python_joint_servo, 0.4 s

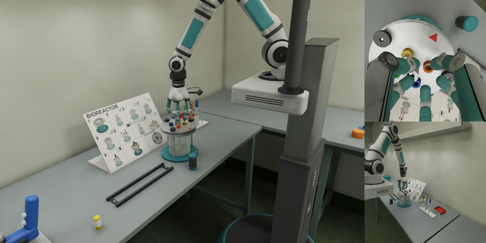R joints -32 27 123 1 30 -38, 424 230 217, -1 0 -100, 36 93 0, 36, tips 0 -26 146, 25 -8 147, 15 21 147, -15 21 146, -25 -8 147. Torso joints 859. Base. Camera -311 1147 673, 57 -73 -38, -79 -61 -4
arm.servo_j([-0.557, 0.478, 2.148, 0.018, 0.522, -0.657])
arm.gripper.move(0.036)
arm.move_thumb(0.000, -0.026, 0.146)
arm.move_index(0.025, -0.008, 0.147)
arm.move_middle(0.015, 0.021, 0.147)
arm.move_ring(-0.015, 0.021, 0.146)
arm.move_little(-0.025, -0.008, 0.147)
torso.move(0.859)
base.move(0.000, 0.000, 0.000)

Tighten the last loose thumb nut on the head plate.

arm.servo_j([-0.608, 0.510, 2.101, 0.009, 0.535, -1.378])
arm.move_thumb(0.000, -0.026, 0.147)
